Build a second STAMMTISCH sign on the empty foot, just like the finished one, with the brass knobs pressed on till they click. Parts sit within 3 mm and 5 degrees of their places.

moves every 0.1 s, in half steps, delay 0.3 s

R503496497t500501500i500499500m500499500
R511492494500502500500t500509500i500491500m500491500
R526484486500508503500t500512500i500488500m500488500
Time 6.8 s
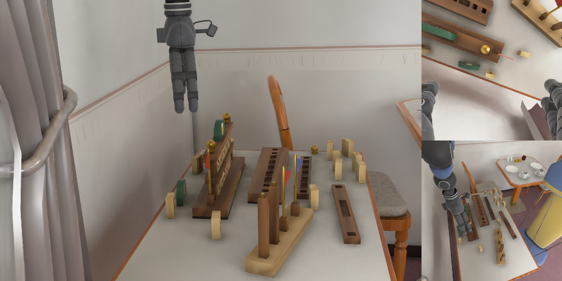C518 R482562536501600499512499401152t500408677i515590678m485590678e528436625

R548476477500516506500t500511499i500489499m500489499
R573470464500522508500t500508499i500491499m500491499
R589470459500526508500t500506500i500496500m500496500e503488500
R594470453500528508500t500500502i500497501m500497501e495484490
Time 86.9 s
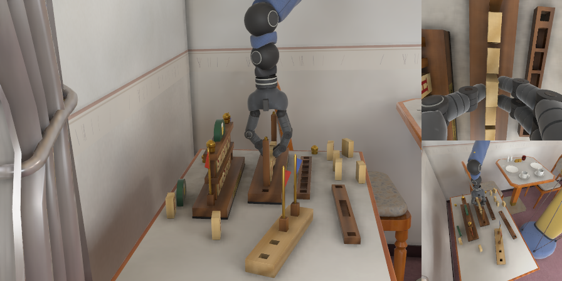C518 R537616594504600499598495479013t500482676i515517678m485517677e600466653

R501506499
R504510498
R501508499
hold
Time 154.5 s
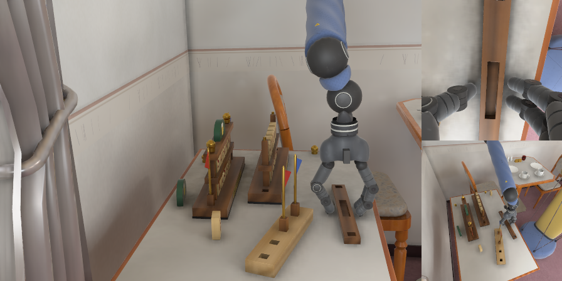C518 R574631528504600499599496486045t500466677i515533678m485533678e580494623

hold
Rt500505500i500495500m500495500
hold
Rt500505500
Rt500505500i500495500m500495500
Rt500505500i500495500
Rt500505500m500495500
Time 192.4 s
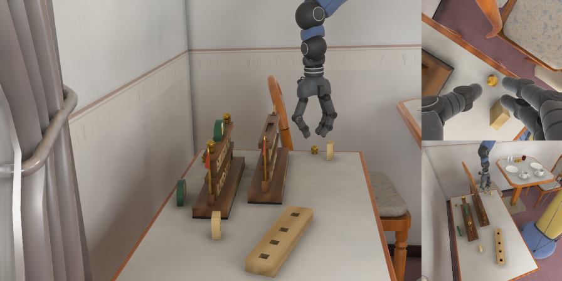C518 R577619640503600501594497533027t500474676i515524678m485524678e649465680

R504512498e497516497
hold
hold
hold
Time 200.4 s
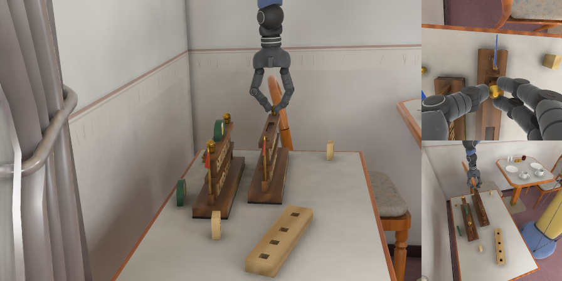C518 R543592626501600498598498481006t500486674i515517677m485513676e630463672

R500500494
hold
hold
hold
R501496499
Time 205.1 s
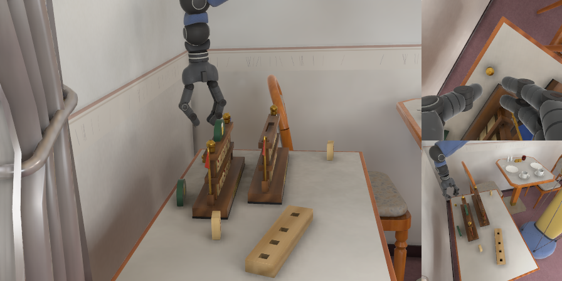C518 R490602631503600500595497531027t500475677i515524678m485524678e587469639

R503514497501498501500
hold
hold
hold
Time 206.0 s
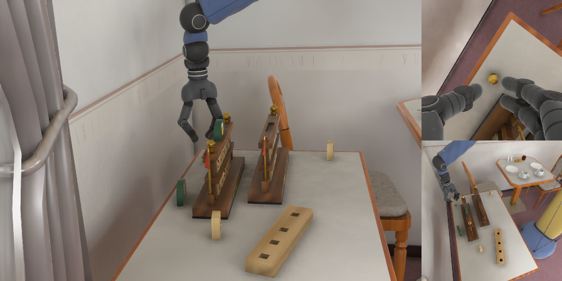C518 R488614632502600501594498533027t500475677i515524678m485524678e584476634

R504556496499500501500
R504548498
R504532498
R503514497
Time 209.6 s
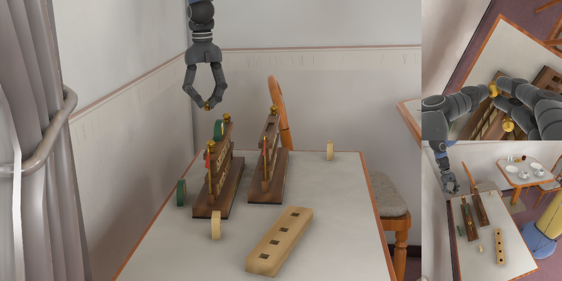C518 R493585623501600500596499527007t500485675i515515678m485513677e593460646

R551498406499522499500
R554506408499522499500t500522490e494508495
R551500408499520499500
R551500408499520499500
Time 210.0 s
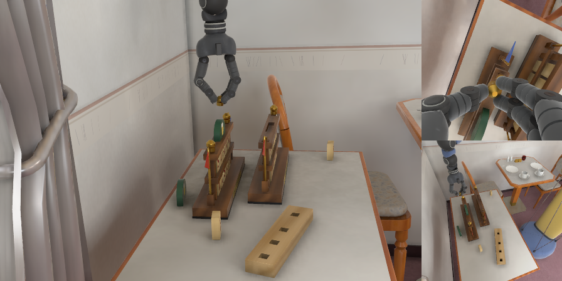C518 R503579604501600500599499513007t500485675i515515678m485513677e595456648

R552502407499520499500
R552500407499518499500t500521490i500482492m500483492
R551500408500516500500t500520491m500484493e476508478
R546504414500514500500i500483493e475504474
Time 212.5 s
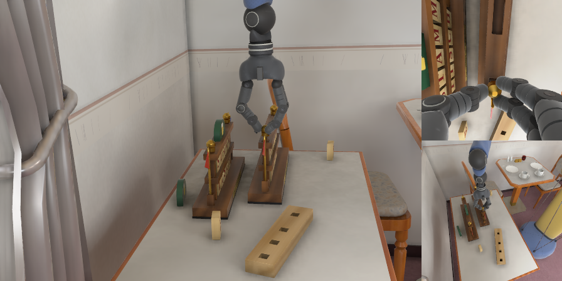C518 R530589561502600497598497481008t500484676i515515678m485513677e590464643

R501508499
R501510499
R504514498
R503496500
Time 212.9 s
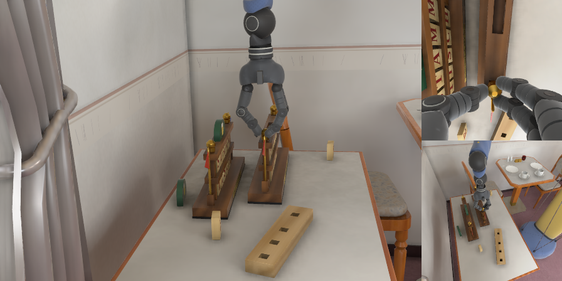C518 R530592561502600497598497481008t500484676i515515678m485513677e590465642

hold
hold
R503496497
hold
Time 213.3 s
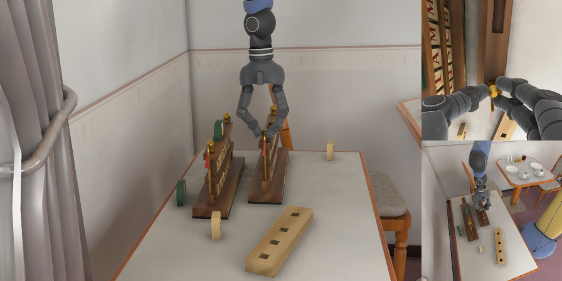C518 R530592561503600497598497481008t500484676i515515677m485513677e590465642

hold
Rt500512495i500491497m500491497
Rt500501500i500499500m500499500
Rt500499500i500501500m500501500
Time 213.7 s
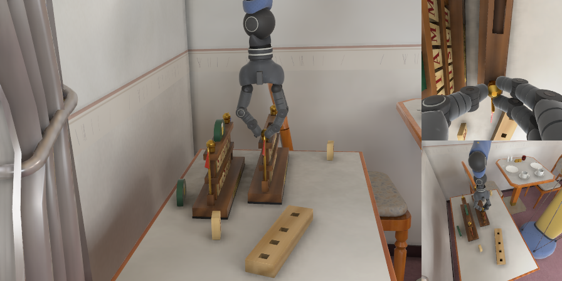C518 R530592561503600497598497481008t500484676i515515677m485513677e590465642

Rt500498500i500502500m500502500
Rt500497499i500504499m500504499
Rt500494500i500506500m500508500
Rt500493500i500507500m500509500
Rt500496501i500504501m500507501
Rm500503500
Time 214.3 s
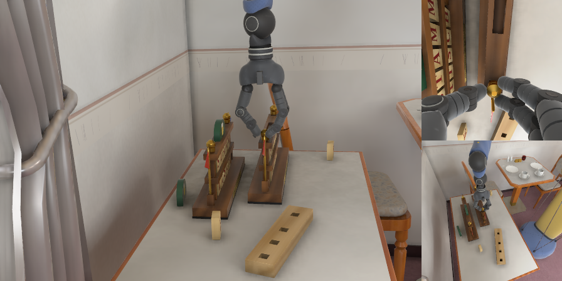C518 R530592561502600497598497481015t500480676i515519677m485516677e590465642

hold
R503488497
R503472497m500500501
R496452499
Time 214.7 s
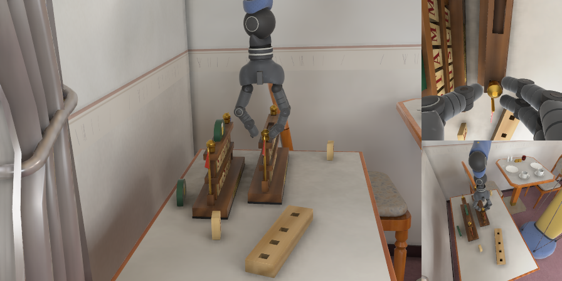C518 R530592561502600497598497481026t500475677i515524678m485524678e590465642

R480434498
R459434495501496499500e482468481
R433450493503494500500e463452461
R409470493501494501500e454454447
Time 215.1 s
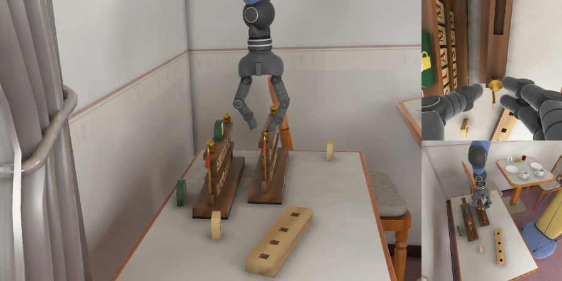C518 R529586561502600497598497481026t500475677i515524678m485524678e590463643

R398486493503494503500
R398498493503492503500
R401510493503492503500
R402518495503492503500
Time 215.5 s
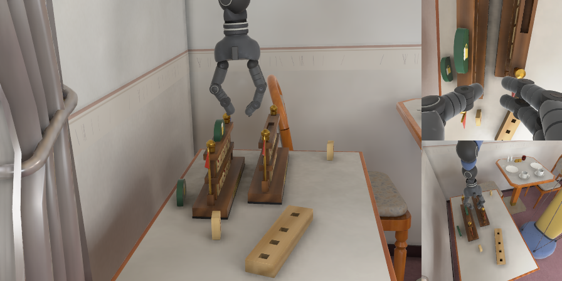C518 R512576560502600497599497485026t500475677i515524678m485524678e584454636

R408530494502492504500
R419546494502492504500e457532426
R435564495502494504500e460542428
R452580497503496506500e470552438
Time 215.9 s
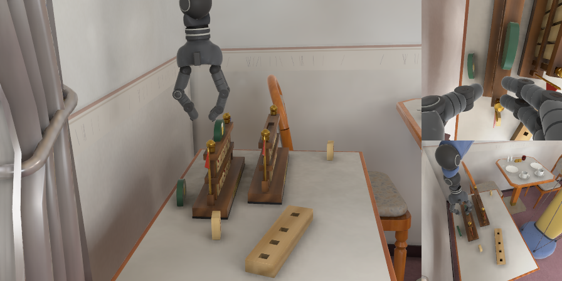C518 R489579559502600499600498491026t500475677i515524678m485524678e573455621

R472592498502496504500
R489594498
R500588500
R503570500
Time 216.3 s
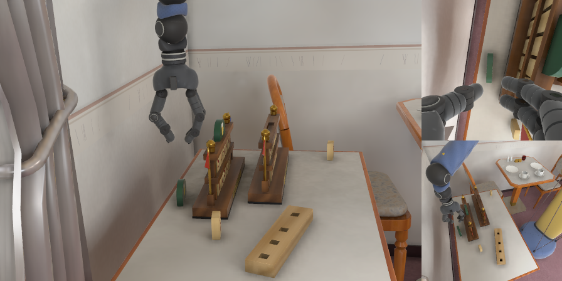C518 R475594559501600500600499495026t500475677i515524678m485524678e565462606

R504546498
R506524497
R504508498
hold
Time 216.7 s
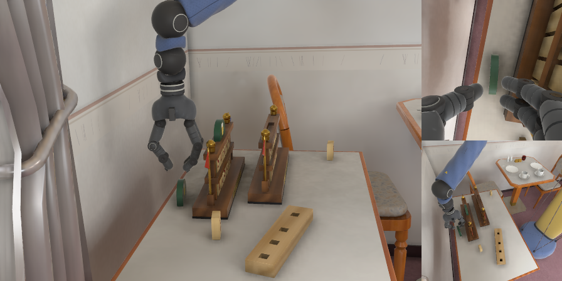C518 R474610559501600500600499496026t500475677i515524678m485524678e563474599

hold
R504510501501502501500
R506526503
R506538503
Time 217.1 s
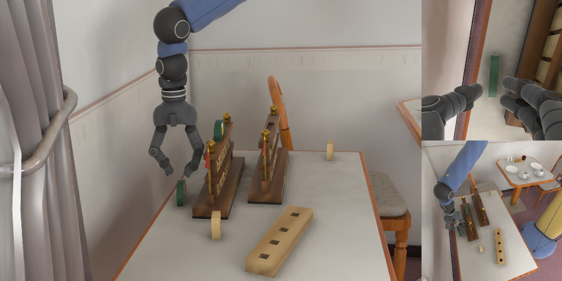C518 R474614559500600500600500496026t500475677i515524678m485524678e563476599

R504540501
R504534498
R503522500
hold
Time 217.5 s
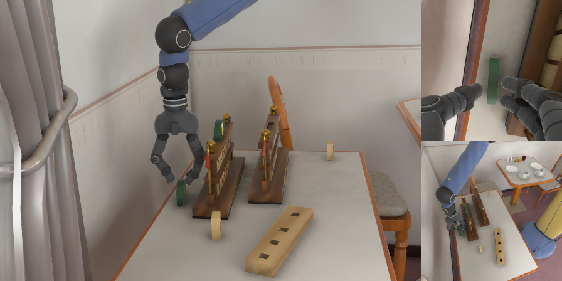C518 R475620559500600500600500495026t500475677i515524678m485524678e563479597

R504500498
hold
hold
R501496499t500505500i500495500m500495500
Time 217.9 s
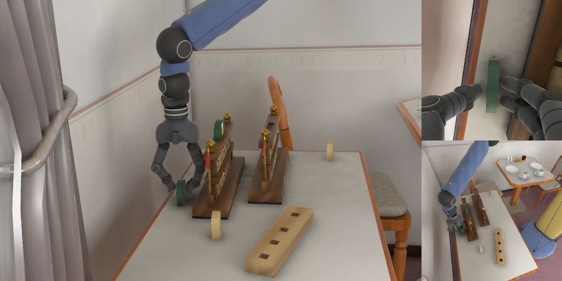C518 R475625560499600500600501495026t500475677i515524678m485524678e563483596

Rt500506500m500494500
Rt500506500i500494500m500494500
Rt500506500i500494500m500494500
Rt500506500i500494500m500494500
Rt500502499i500499499m500498499
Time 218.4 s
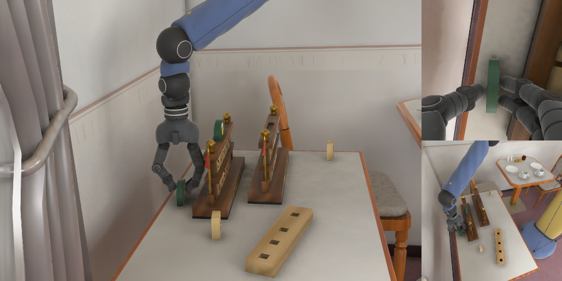C518 R475626560499600500600501495019t500479677i515521678m485521679e563483596

Rt500507496i500495497m500494497
Rt500513494i500491496m500490496
R503494497t500516493i500488495m500487495
R503478497
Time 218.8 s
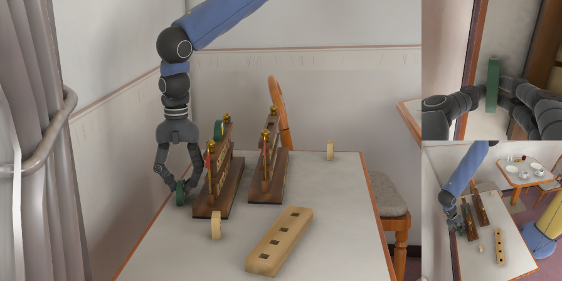C518 R475625559499600500600501495013t500482678i515517679m485517679e563483596

R503456500i500488496
R503428500
R503404500e496446516
R504394498
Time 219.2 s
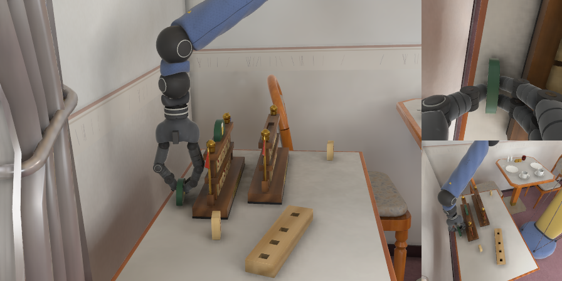C518 R475624559499600500600501495011t500484676i515517678m485516678e563482596

R503390500
R506390500
R511392502
R526402510500502497500
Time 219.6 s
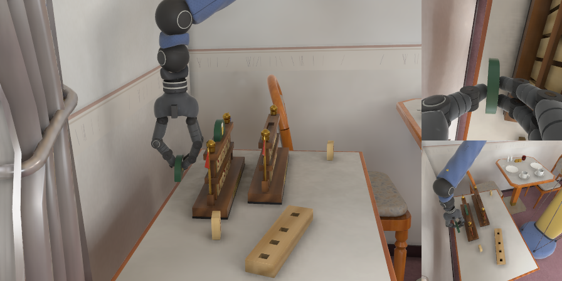C518 R475606559499600500600501495011t500484676i515517678m485516678e564470603

R542412519500504497500
R564432531501506499500e534460561
R581450539501506499500
R591468543499506499500
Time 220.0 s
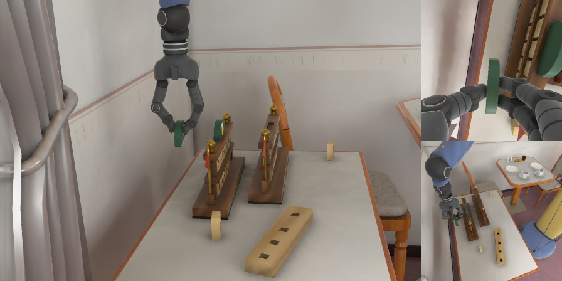C518 R477584561499600500600501495011t500484676i515517678m485516678e567458611

R595484544499506499500
R598498546500506497500
R598506546500508497500
R597508545500508497500e561504567
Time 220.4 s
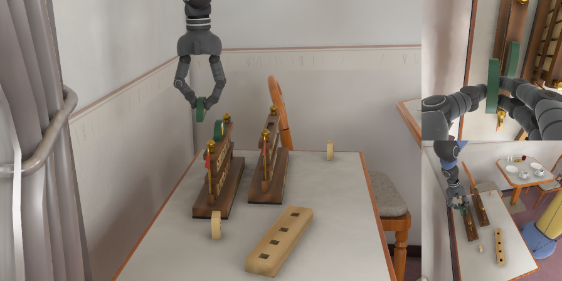C518 R493572569499600500600501490011t500484676i515517678m485516678e578451628

R597508545500506497500
R597510545500506500500
R593516544500506500500
R574530535500504497500
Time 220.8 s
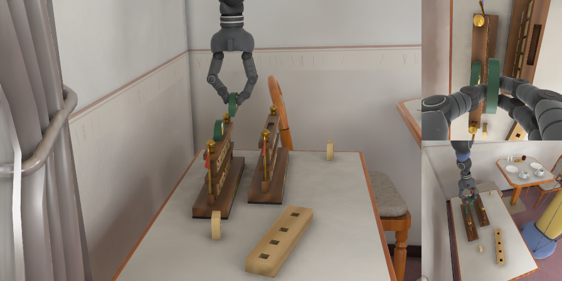C518 R512573578499600500599501486011t500484676i515517678m485516678e592451645

R552544523500502497500
R526542510
R511528502
R504512498
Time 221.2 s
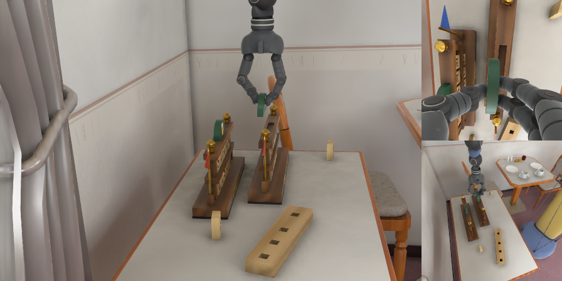C518 R531576588498600500598502481011t500484676i515517678m485516678e607454658

Re497498500
hold
hold
hold
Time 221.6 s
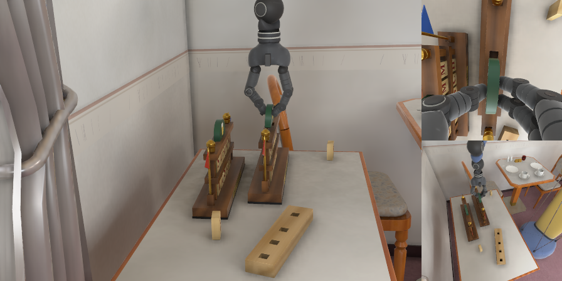C518 R536585590500600500598500481011t500484676i515517678m485516678e608457659

R503498503
R505500507500500497500
R505502510498500496500
R503500508
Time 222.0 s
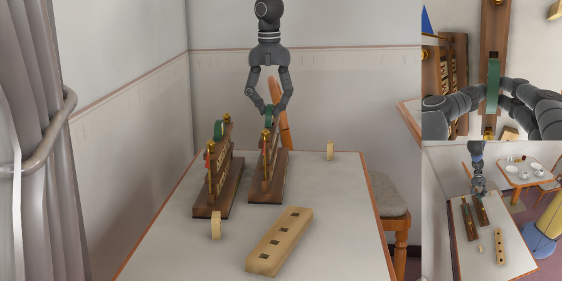C518 R537585590500600500598500481011t500484676i515517678m485516678e608456659

R505500507499500499500
R504502504
R503506500
R501508499501500499500
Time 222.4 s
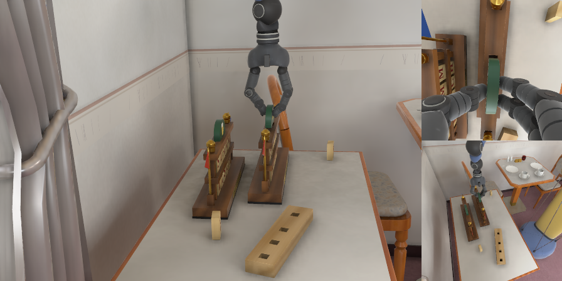C518 R537586592502600499598498481011t500484676i515517678m485516678e609457660

R501508499
R501506499
R503506497
R503506497
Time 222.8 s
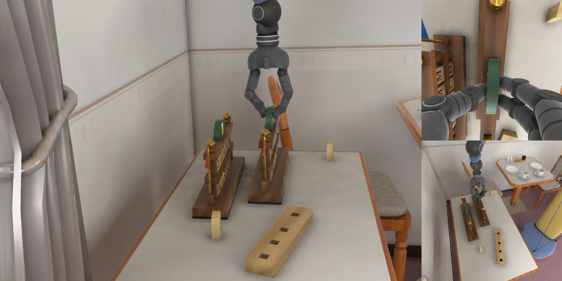C518 R537588593503600499598497481011t500484676i515517678m485516678e608458659

R503506497
hold
hold
Rt500511496i500491497m500490496
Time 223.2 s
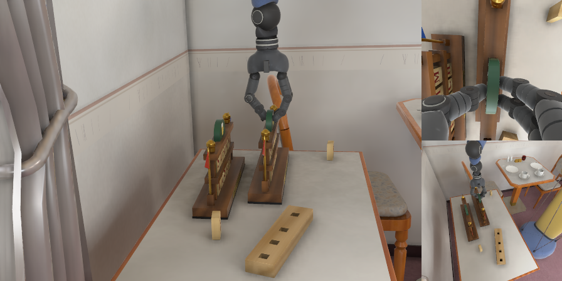C518 R537590593503600499598497481011t500484676i515517678m485516678e608459659

Rt500504499i500497499m500497499
Rt500499500i500501500m500501500
R501500499t500498500i500502500m500502500
Rt500497500i500503500m500503500
R503498497t500496500i500504500m500504500
Rt500488500i500511500m500511500
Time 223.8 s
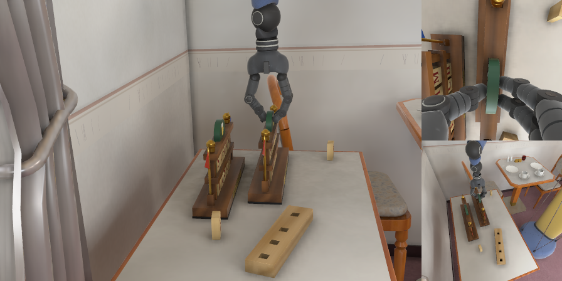C518 R537590593503600499598497481013t500483677i515518678m485517678e608459659

Rt500481500i500519500m500518500
Rt500475500i500524500m500524500
Rt500480500i500519500m500520500
hold
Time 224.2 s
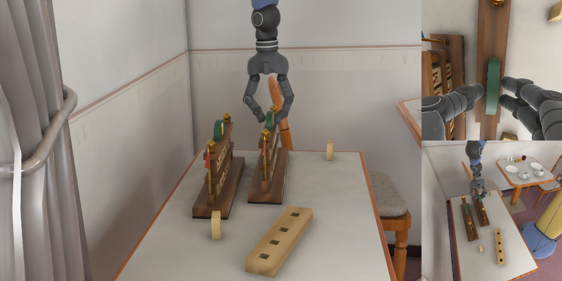C518 R537591593503600499598497481029t500474677i515525678m485525678e607459659

hold
hold
Ri500501500
R501494499
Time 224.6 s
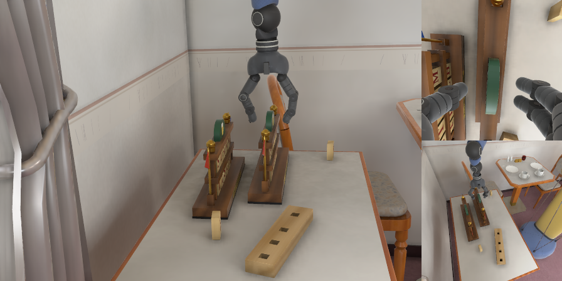C518 R537591593503600499598497481073t500451677i515547678m485547679e608459659

R501480499
R504462498499502501500
R510438498496514502500
R514422499492528503500
R518422498486546506500
R524434497483560509500e576488545
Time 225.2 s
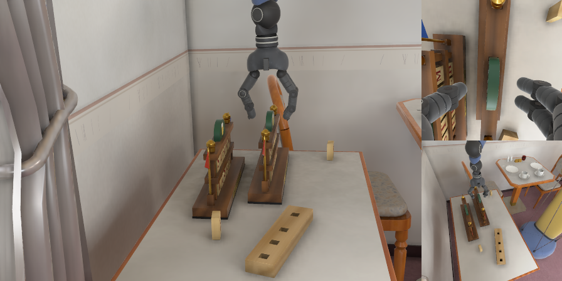C518 R537588593503600499598497481075t500451677i515547678m485548679e609458660

R528444496482566511500
R529450494484566512500
R535458494487566515500
R536460493488566516500
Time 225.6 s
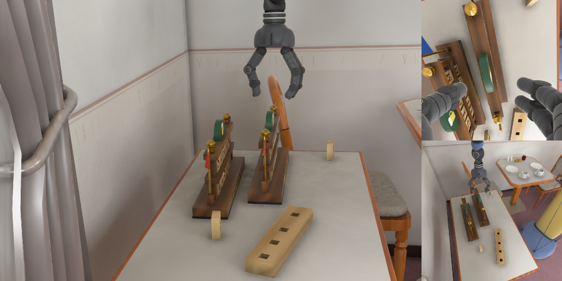C518 R540572593496599490586499450075t500450677i515547678m485548678e622455668

R541462491489568517500
R543464491492568520500
R546464491495564520500
R548464489497562519500
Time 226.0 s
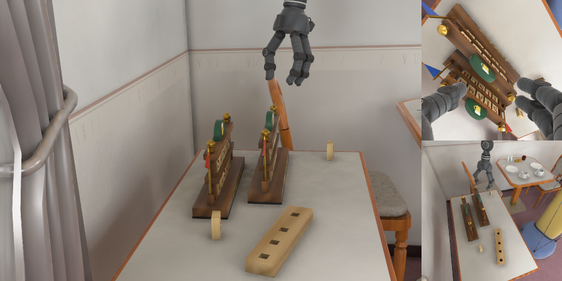C518 R547562592479597486551499414075t500450677i515547678m485548679e640456677

R546468488498554517500
R542478487502540513500
R528498490502526507500
R517514494500514503500
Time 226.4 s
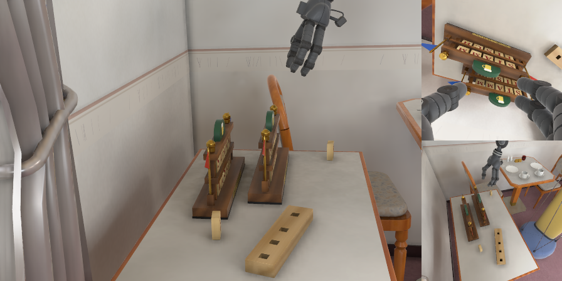C518 R555555591462592496510500400075t500450677i515548678m485548679e648456680

R508512497
Re504494504
hold
hold
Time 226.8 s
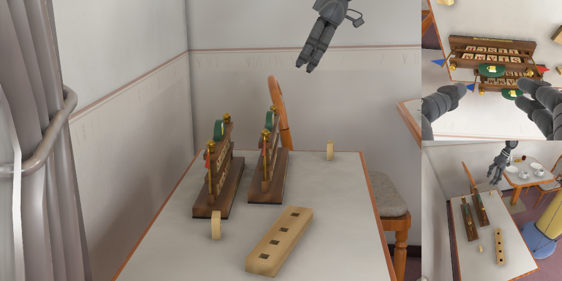C518 R562554589455589507482499402075t500450677i515548678m485548678e645457679

hold
hold
hold
hold
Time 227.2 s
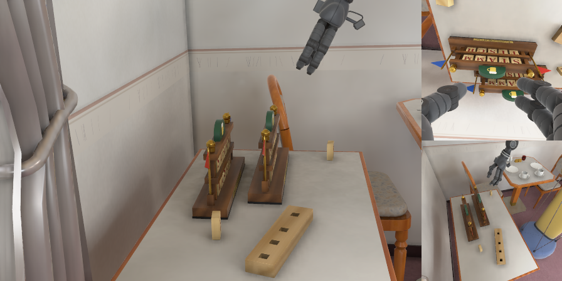C518 R562554589455589507482499402075t500450677i515548678m485548679e644456678

hold
hold
hold
hold
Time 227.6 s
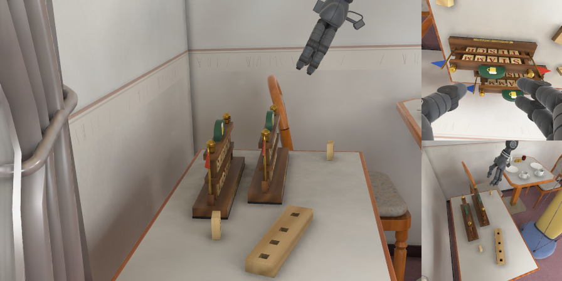C518 R562554589455589507482499402075t500450677i515548678m485548679e644456678

hold
hold
hold
hold
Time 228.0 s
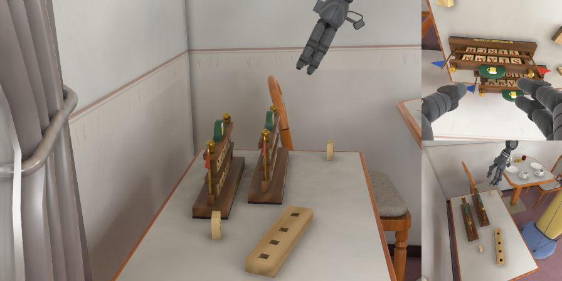C518 R562554589455589507482499402075t500450677i515548678m485548678e644456678

done
